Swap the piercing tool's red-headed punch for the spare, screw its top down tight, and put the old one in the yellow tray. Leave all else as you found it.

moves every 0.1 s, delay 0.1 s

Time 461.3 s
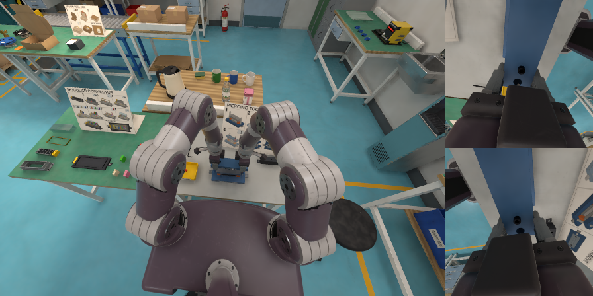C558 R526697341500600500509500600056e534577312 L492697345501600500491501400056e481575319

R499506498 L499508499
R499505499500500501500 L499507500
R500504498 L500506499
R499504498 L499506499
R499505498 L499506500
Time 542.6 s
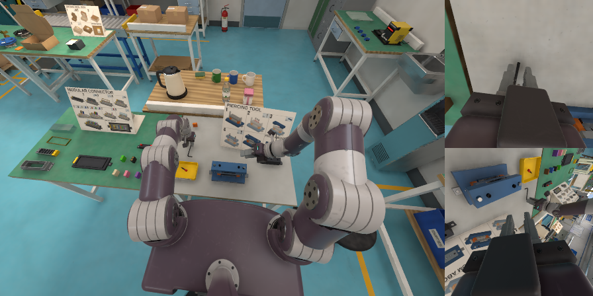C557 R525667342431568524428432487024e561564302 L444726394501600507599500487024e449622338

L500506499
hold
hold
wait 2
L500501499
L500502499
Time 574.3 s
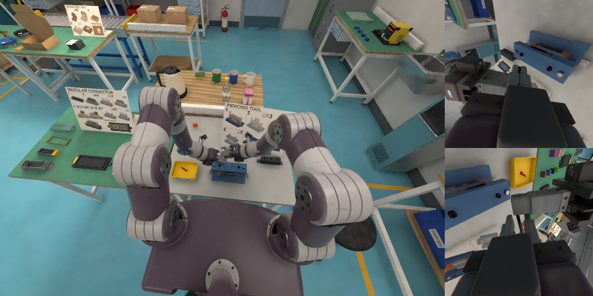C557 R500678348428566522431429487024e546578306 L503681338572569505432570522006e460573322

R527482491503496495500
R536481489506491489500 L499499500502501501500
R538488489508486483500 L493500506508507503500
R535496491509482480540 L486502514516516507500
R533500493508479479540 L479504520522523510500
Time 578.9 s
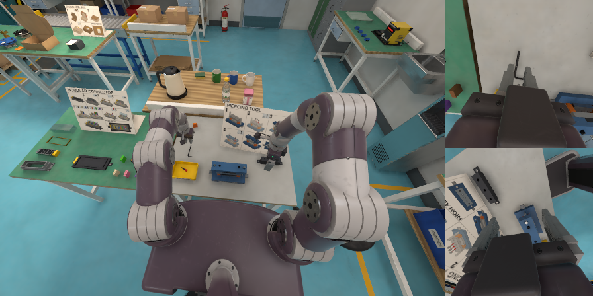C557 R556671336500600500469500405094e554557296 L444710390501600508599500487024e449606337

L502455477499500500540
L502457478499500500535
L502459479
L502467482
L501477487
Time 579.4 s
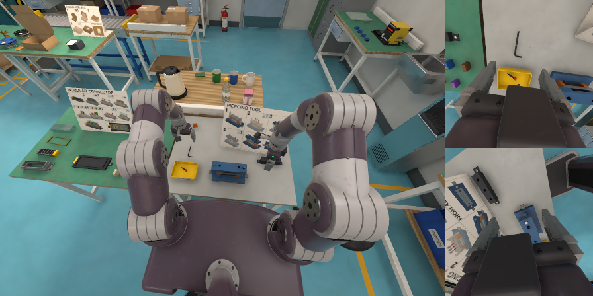C557 R556671336500600500469500405094e554557297 L445687379500600508599501487094e450580329

L501488493
hold
hold
hold
hold
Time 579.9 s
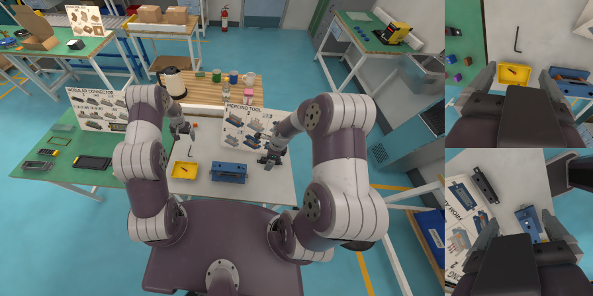C557 R556671336500600500469500405094e554557297 L446683377501600507599500487094e450574326

hold
hold
hold
hold
hold
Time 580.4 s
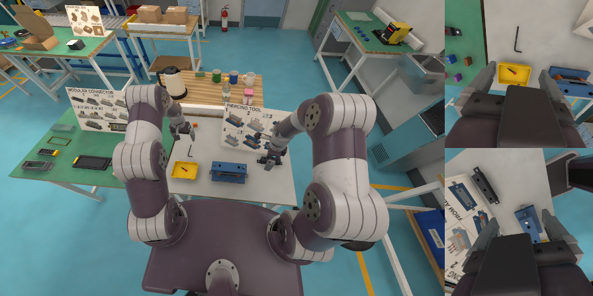C557 R556671336500600500469500405094e554557297 L446683377501600507599500487094e450574326

hold
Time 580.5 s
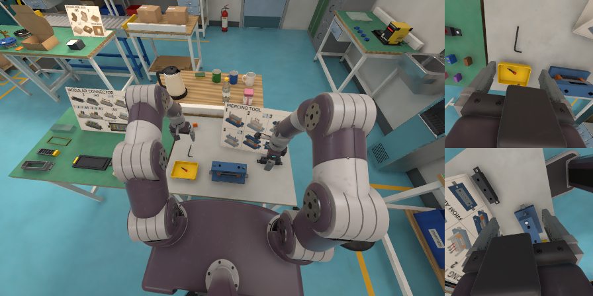C557 R556671336500600500469500405094e554557297 L446683377501600507599500487094e450574326

hold
hold
hold
hold
hold
hold
hold
hold
L500499499
done
